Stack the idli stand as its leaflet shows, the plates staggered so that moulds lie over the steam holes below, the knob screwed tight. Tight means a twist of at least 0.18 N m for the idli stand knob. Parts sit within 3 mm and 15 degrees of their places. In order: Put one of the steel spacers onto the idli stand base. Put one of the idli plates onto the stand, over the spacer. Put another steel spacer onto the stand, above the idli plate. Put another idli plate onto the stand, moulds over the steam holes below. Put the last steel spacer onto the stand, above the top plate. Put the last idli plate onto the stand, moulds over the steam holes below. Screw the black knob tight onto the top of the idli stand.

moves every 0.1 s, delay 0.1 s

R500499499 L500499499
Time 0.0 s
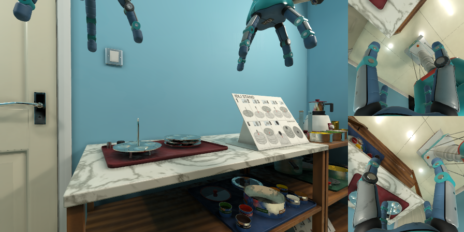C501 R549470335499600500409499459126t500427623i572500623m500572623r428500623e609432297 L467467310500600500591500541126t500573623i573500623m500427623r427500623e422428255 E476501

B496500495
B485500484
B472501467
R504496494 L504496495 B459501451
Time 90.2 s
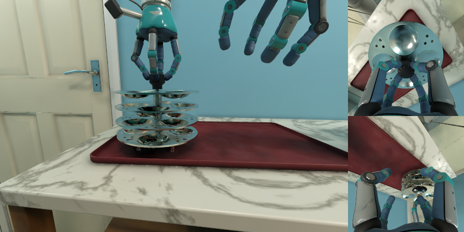C512 R530488313478593530404474511080t500454623i547500623m500547623r454500623e590419246 L489495339500600500401500511027t500521622i520500622m500481622r480500622e426424309 E522511

L500502499500548500500t500477486i465500475m500532477r535500475e495509506
L500502498500555500500t500474484i461500471m500535473r538500471
L500502498500557500500t500471481i459500466m500538469r540500466
L500502498499558500500t500470480i458500464m500539467r542500464
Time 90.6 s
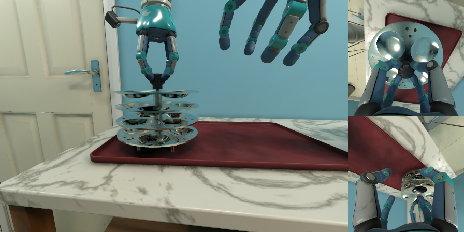C511 R530487313478593530404474511080t500454623i547500623m500547623r454500623e590419246 L489495339500600501427500568026t500521622i520500622m500481622r480500622e424428311 E522511

L500502498499558500500
L499502498500558500500e496510507
L499502498500557500500
L499502498500558501500
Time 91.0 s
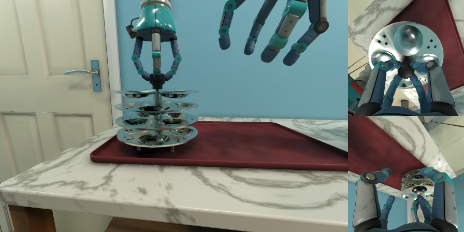C512 R530487313478593530404474511080t500454623i547500623m500547623r454500623e590419246 L489496339500600500501500600026t500520622i520500622m500481622r481500622e422433315 E522511

L499502499499558501500
L499502499499558500500e498510505
L499502499499558500500
L499502499500557500500
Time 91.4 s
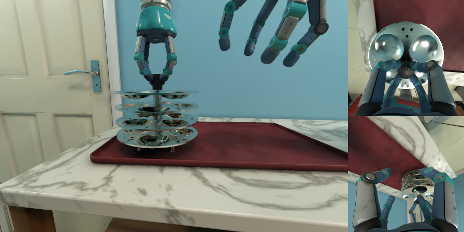C511 R530488313478593530404474511080t500454623i547500623m500547623r454500623e590419246 L489496339500600500576500565026t500520622i520500622m500481622r481500622e421437317 E522511

L500502499500557500500
L500502499500558500500e499509505
L500502499499558501500
L500502499500557501500
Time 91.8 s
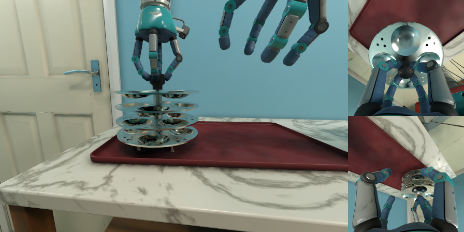C512 R530487313478593530404474511080t500454623i547500623m500547623r454500623e590419246 L489496339501600500599499488026t500520622i520500622m500481622r481500622e420441319 E522511

L500502499500558500500
L500503499499557500500e499510504
L500503499499558501500
L500502499500557501500
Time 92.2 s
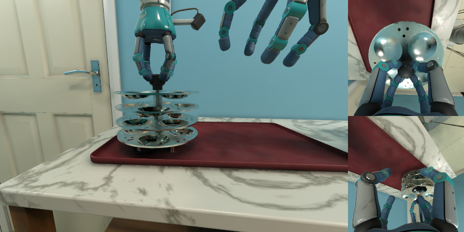C511 R530488313478593530404474511080t500454623i547500623m500547623r454500623e590419246 L489496339501600500557500418026t500520622i520500622m500481622r481500622e419445321 E522511

L501502499500557500500e500507503
L501503499500557500500
L501503499500558500500
L501502499500559500500
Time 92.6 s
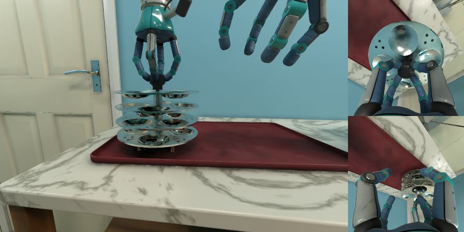C511 R530487313478593530404474511080t500454623i547500623m500547623r454500623e590419246 L489496340500600501478501402026t500520622i520500622m500481622r481500622e419448322 E522511

L501502498500558500500i458499463m500539468r541499464e501508503
L501503498500546501500
L501502498500522501500
hold
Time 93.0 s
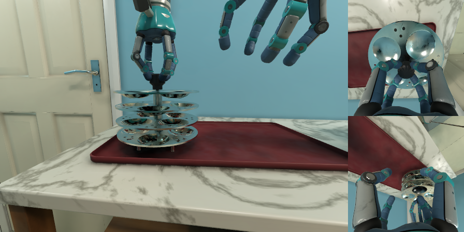C512 R530487313478593530404474511080t500454623i547500623m500547623r454500623e590419246 L489496340500600501416500446026t500520622i520500622m500481622r481500622e420451323 E522511

hold
L500501499t500477486i465499475m500532478r535499475
L500499499t500491496i486500494m500513494r514500494
Lt500501500i501500500m500499500r499500500
L500498498500498500500t500502500i501500500m500498500r498500500
L500498498500486500500t500503500i502500500m500497500r498500500
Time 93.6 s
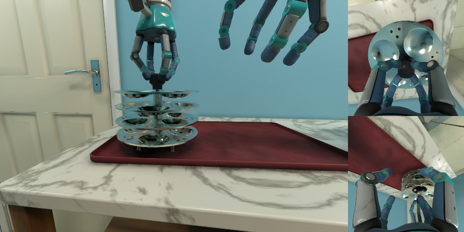C512 R530487313478593530404474511080t500454623i547500623m500547623r454500623e590419246 L489495339500600500413500451030t500522622i522500623m500479622r479500623e420451323 E522511

L500498499500472500500t500503500i503500500m500497500r498500500
L499498499500458500500
L499499499500448500500t500499500e499492497
L500499499500444500500t500499500
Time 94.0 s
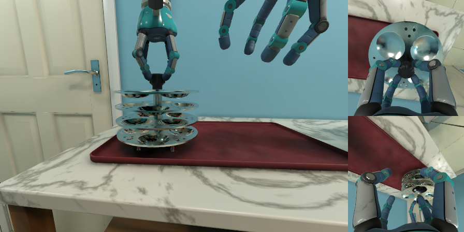C512 R530487313478593530404474511080t500454623i547500623m500547623r454500623e590419246 L489495339500600500445500416036t500525622i524500623m500476622r476500623e420450323 E522511

L500498499501443500500t500501500i502500500m500497500r497500500
L499499499501443500500t500503501i503500500r496500500e499491496
L499499499500443500500
L500498499500443500500m500498500
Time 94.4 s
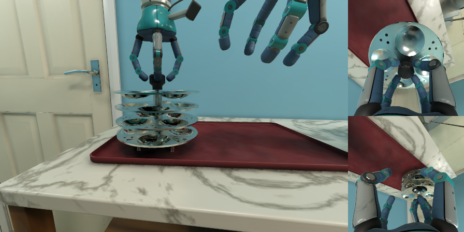C512 R530488313478593530404474511080t500454623i547500623m500547623r454500623e590419246 L489496339500600500525500403039t500526622i527500623m500474623r473500623e420446321 E522511

L500498500501444500500t500501500
L500499500501443500500t500501500e500490495
L499499499500443500500
L499498499500443500500
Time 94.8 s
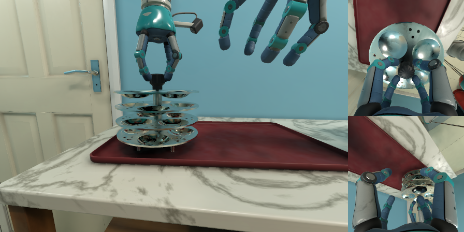C512 R530488313478593530404474511080t500454623i547500623m500547623r454500623e590419246 L489495339500600500589500454042t500528623i528500623m500472623r472500623e420443320 E522511

L500498499501443500500
L500498499501442500500e501490495
L500499499500443500500
L500499499500442500500
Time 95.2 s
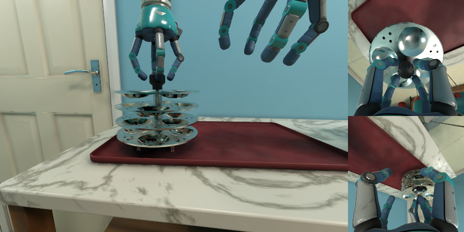C512 R530487313478593530404474511080t500454623i547500623m500547623r454500623e590419246 L489495339500600500594500535042t500528623i528500623m500472623r472500623e421439318 E522511

L499499499500443500500e502489494
L499498499501443500500
L500498499501443500500
L500499499500443500500
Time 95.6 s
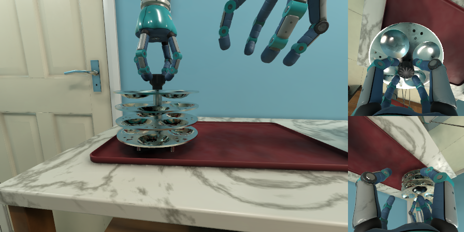C512 R530488313478593530404474511080t500454623i547500623m500547623r454500623e590419246 L489495339500600500536500593042t500528623i528500623m500472623r472500623e421435316 E522511

L500499500500443500500e504489493
L500498499500443500500
L499498499501443500500
L499498500501443500500
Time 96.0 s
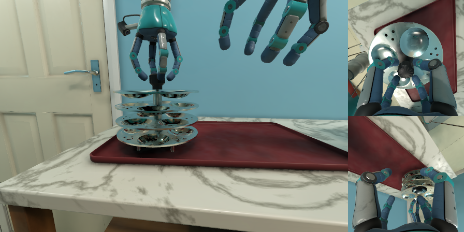C512 R530488313478593530404474511080t500454623i547500623m500547623r454500623e590419246 L489495339500600500455500589042t500528623i528500623m500472623r472500623e423430313 E522511

L500499499500443500500
L500499499500443500500e508487491
L499498499500447500500
L499497499500467500500
